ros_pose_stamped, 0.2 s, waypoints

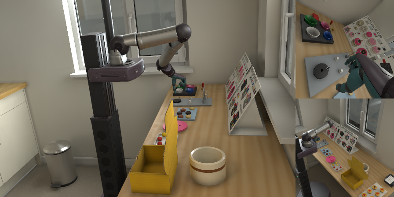R 319 345 109, 12 -8 -99, 73 69 3, 46, tips 15 5 125, 15 88 126, 6 44 74, -10 40 66, -21 39 59. Base. Camera 692 -1523 719, -30 90 -32, 96 28 -10
pose: {position: {x: 0.3193, y: 0.3451, z: 0.1086}, orientation: {x: 0.395, y: 0.916, z: -0.015, w: 0.070}}
gripper: {position: 0.0461}
thumb: {thumb_x: 0.0152, thumb_y: 0.0049, thumb_z: 0.1245}
index: {index_x: 0.0150, index_y: 0.0882, index_z: 0.1256}
middle: {middle_x: 0.0064, middle_y: 0.0438, middle_z: 0.0739}
ring: {ring_x: -0.0100, ring_y: 0.0401, ring_z: 0.0660}
little: {little_x: -0.0211, little_y: 0.0393, little_z: 0.0593}
base: {forward: 0.0000, left: 0.0000, turn_left: 0.000}

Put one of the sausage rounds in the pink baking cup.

pose: {position: {x: 0.3501, y: 0.2395, z: 0.0886}, orientation: {x: 0.445, y: 0.895, z: -0.005, w: 0.025}}
gripper: {position: 0.0462}
thumb: {thumb_x: 0.0153, thumb_y: 0.0039, thumb_z: 0.1245}
index: {index_x: 0.0150, index_y: 0.0881, index_z: 0.1256}
middle: {middle_x: 0.0064, middle_y: 0.0439, middle_z: 0.0738}
ring: {ring_x: -0.0100, ring_y: 0.0401, ring_z: 0.0656}
little: {little_x: -0.0213, little_y: 0.0392, little_z: 0.0587}
base: {forward: 0.0000, left: -0.0004, turn_left: 0.000}
